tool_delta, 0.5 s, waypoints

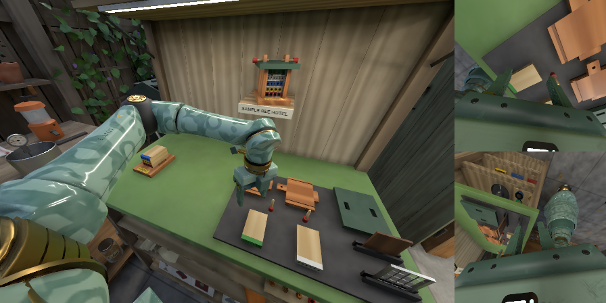R 560 300 -13, -38 88 27, 6 31 -95, 31. L 76 379 305, -1 100 0, 90 1 43, 72. Base. Head 34 34. Camera 1339, 0 57 82, 100 0 0

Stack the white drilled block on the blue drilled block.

R500500500500500500500 L377575499499499573500 B500500500
